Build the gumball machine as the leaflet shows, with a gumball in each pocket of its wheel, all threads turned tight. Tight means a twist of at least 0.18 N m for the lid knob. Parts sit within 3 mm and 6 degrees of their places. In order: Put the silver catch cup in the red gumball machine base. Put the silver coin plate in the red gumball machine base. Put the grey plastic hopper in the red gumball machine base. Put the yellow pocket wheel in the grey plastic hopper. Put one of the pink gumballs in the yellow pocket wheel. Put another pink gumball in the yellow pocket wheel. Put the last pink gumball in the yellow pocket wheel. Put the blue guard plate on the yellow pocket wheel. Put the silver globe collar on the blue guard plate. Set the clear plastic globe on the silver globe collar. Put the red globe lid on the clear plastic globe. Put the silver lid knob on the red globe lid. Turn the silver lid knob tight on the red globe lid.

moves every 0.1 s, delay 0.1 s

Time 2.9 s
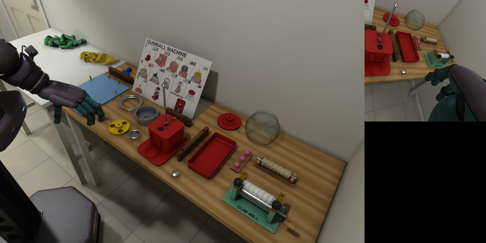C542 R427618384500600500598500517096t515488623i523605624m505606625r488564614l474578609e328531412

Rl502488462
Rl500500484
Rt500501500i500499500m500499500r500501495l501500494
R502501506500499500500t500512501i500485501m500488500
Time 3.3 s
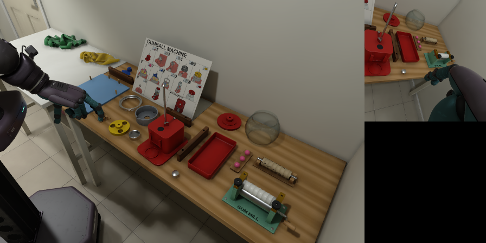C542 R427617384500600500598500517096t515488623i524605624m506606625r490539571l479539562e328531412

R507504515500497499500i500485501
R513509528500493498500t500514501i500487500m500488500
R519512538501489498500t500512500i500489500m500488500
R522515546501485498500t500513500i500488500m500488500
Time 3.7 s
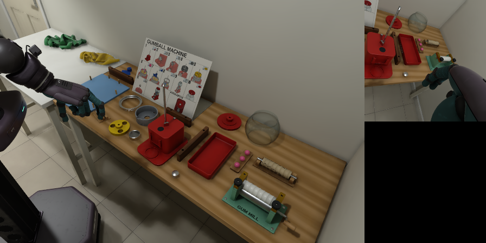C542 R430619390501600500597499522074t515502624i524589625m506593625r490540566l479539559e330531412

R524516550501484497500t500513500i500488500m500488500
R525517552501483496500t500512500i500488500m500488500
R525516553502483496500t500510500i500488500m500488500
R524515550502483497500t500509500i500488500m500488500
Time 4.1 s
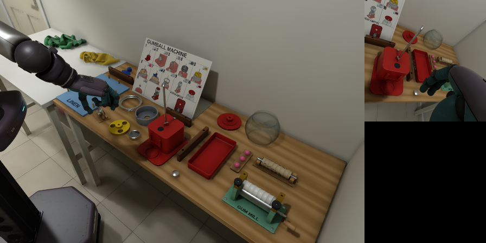C542 R439625408504600501591496541044t515517624i524574625m506577625r490540566l479539559e339532410

R522514547502485497500t500509500i500495500m500489500
R518512539502488498500t500508500i500496500m500495500
R513509530501493498500t500504500m500496500
R508505519t500500499
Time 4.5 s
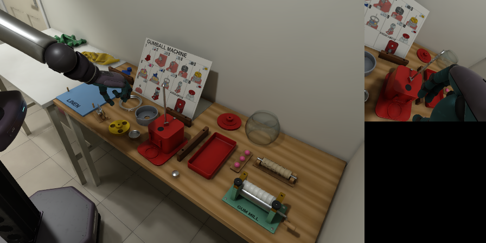C542 R447630424506600504582492556024t515527625i524565626m506566626r490540566l479539559e349534409

R503502509500499499500t500506499i500496499m500495499r500501498l500500499
Rt500501500i500499500m500499500r500501500l500500501
Rt500506499i500497499m500498499r500500499l500500499
Rt500499500i500502500m500502500r500500501l500500501
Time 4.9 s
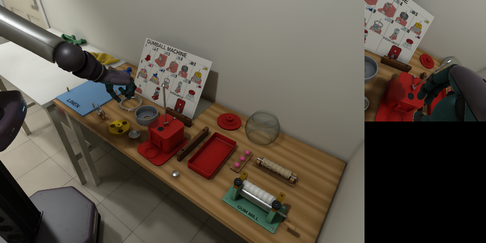C542 R448631428507600504581492557017t515530624i524562625m506563625r490540565l479539559e350535409

hold
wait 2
R498499499
hold
hold
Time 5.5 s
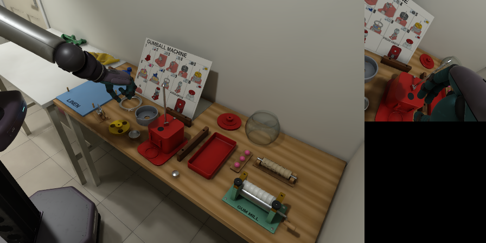C542 R448631427507600505581492557020t515530624i524564625m506565625r490540566l478539560e350535409

hold
hold
B495499500
B482496500
B467492500
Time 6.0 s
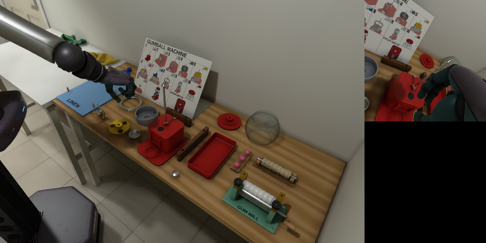C542 R447632427507600504581492557020t515530624i524564625m506565625r490540566l478539560e347535408

B457490500
B455490499
B463492499
B480496500
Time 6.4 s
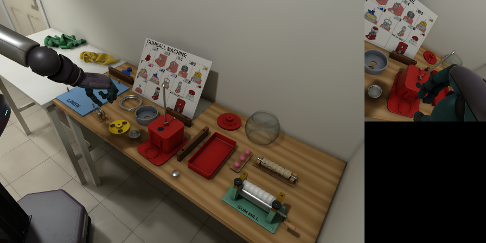C542 R429631419507600505582491557020t515530624i524564625m506565625r490540566l478539560e329535401

hold
hold
hold
hold
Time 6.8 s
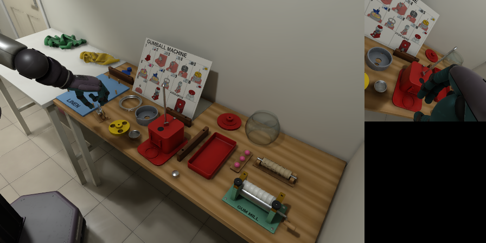C542 R427631419507600505582492557020t515530624i524564625m506565625r490540566l478539560e329535400

hold
hold
hold
hold
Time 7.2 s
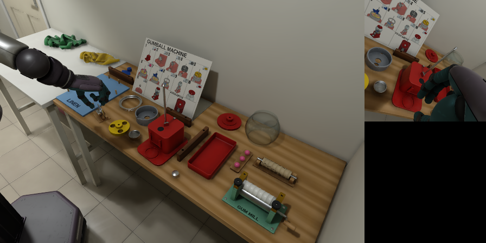C542 R427631419507600505582492557020t515530624i524564625m506565625r490540566l478539560e329535401

R499500499
R499504499e500505500
R499510499e500511500
R498517500e499518500
R498523500e500523500
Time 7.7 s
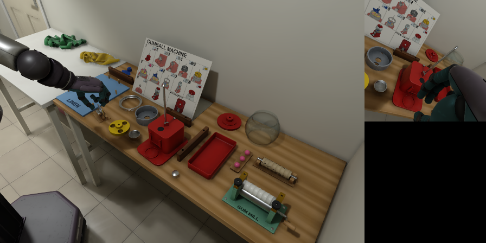C542 R427633419507600505581492557020t515530624i524564625m506565625r490540566l478539560e329536401

R499528500e502526499
R499530499e503527499
R499528499e502526499
R499526499e501525500
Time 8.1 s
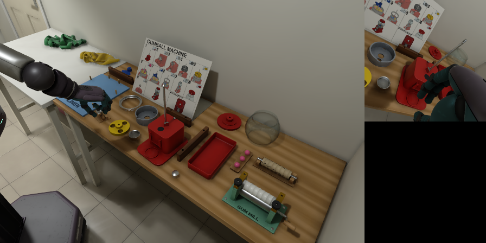C542 R427644419507600505581492557020t515530624i524564625m506565625r490540566l478539560e329547400

R499525500e500525500
R499525500e500526500
R499526500e500526500
R499524499e499526500
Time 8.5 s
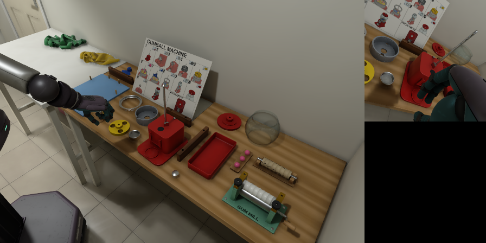C542 R427653419507600505581492557020t515530624i524564625m506565625r490540566l478539560e330556400

R499524499e499526500
R499524499e499526500
R499525499e500526500
R499525500e500526500
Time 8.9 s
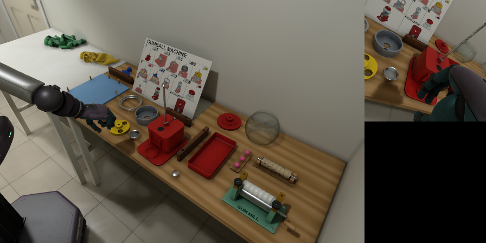C542 R427661419507600505581492557020t515530624i524564625m506565625r490540566l478539560e329563400

R499526500e500526500
R499525500e500526500
R499525499e500526500
R499525499e500526500
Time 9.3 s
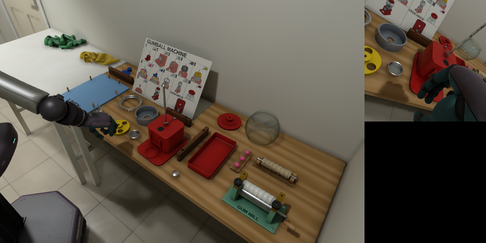C542 R427671419507600505581492557020t515530624i524564625m506565625r490540566l478539560e330575400

R499524499e499526501
R499521499e497525501
R499516500e496522502
R499509500
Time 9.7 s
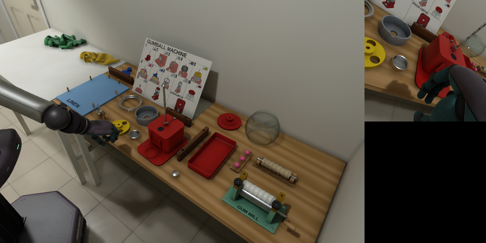C542 R427679418507600505582492557020t515530624i524564625m506565625r490540566l478539560e329581400

hold
hold
R500501501
R505504510500497499500
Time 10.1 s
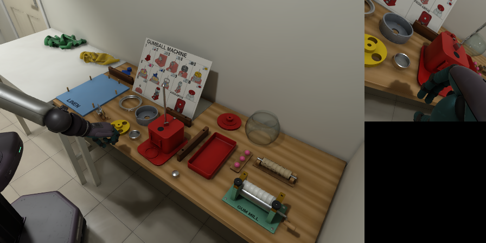C542 R427681419507600505581492557020t515530624i524564625m506565625r490540566l478539560e328585401

R511508523501494499500
R518513537502489498500
R523516547502485498500
R525517550502483498500
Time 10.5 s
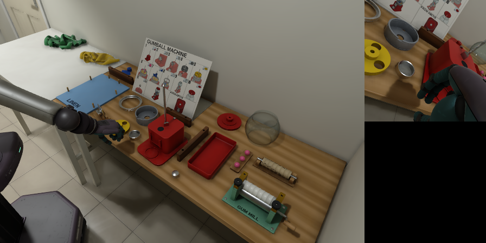C542 R432684428508599506576490564020t515530624i524564625m506565625r490540566l478539560e334586400

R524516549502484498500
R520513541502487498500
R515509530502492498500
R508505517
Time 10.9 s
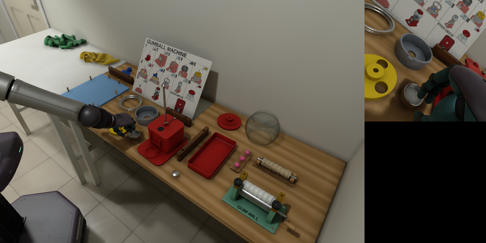C542 R440690444508599510563487577020t515530624i524564625m506565625r490540566l478539560e348593401

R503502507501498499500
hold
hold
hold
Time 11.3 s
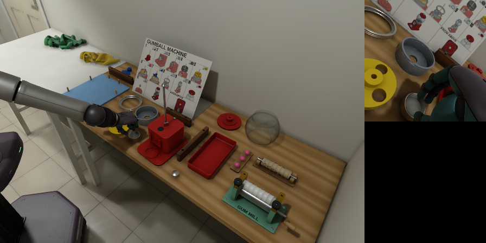C542 R442691447509599511561486578020t515530624i524564625m506565625r490540566l478539560e351595401

hold
R500499491
R501499482500501500500
R502499477
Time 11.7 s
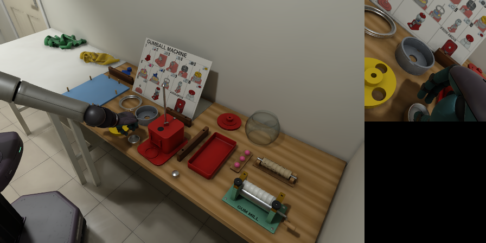C542 R442691445509599511561486578020t515530624i524564625m506565625r490540566l478539560e351595400

R501499480
R500499487
hold
hold
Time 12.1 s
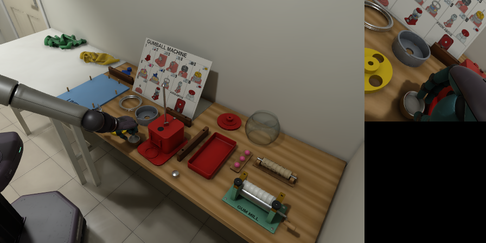C542 R442691440509599511561486578020t515530624i524564625m506565625r490540566l478539560e351595398

hold
hold
hold
R500499500
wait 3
R500509499
R500518499
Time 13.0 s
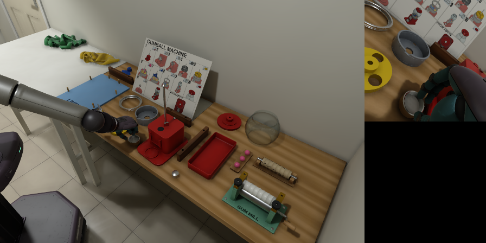C542 R443691440509599511561486578020t515530624i524564625m506565625r490540566l478539560e351595398

R499523499
R499521499
R498518500
R499516500
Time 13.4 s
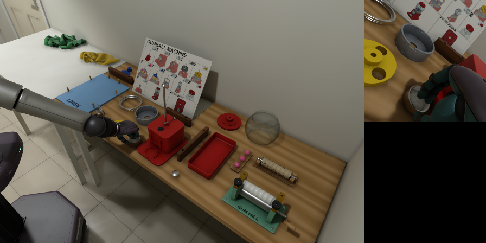C542 R443697439509599511561486578020t515530624i524564625m506565625r490540566l478539560e354597397

R499511499
hold
hold
Rt500503500i500496500m500495500
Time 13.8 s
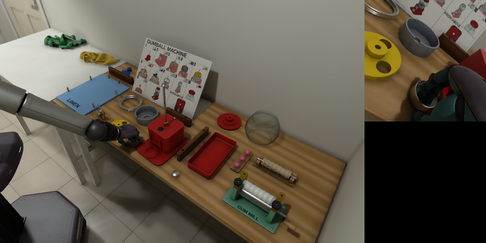C542 R443702439509599511561486578020t515530624i524564625m506565625r490540566l478539560e356599395

hold
Ri500496500
Rt500503501i500496500m500495500
Ri500496500m500495500
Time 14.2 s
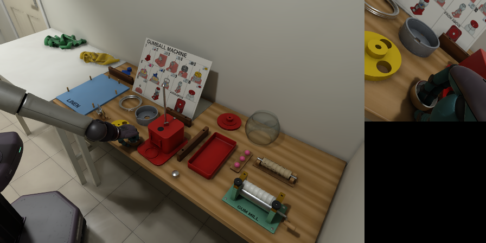C542 R442702439509599511561486578013t515532624i524561625m506560625r490540566l478539560e357599395

Rt500503500i500496500
Rt500505500i500495500m500495500
Rt500506500i500496500m500495500
Rt500503500i500495500
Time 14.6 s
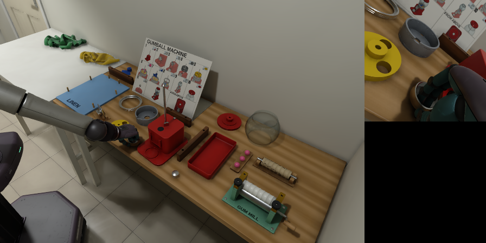C542 R443702439509599511561486578005t515536625i524555625m506555625r490540566l478539560e356599395

Rt500504499i500499500m500499499
Rt501509496i499497498m500497497r500500498l500500498
Rt501515494i498495497m500494496r500500497l501500497
R499499500
